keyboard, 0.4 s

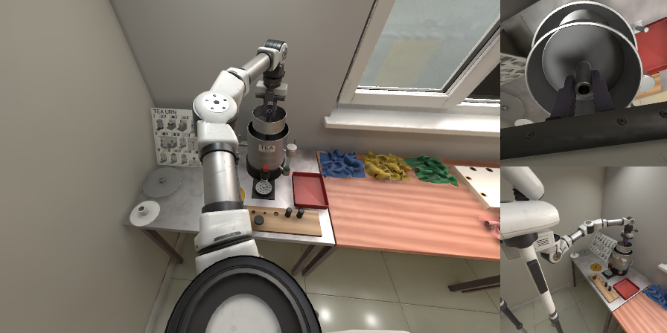R 80 409 660, 0 100 0, 97 0 -26, 22. Base. Camera 742, 0 74 67, 100 0 0

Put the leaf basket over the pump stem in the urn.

> f17 x6
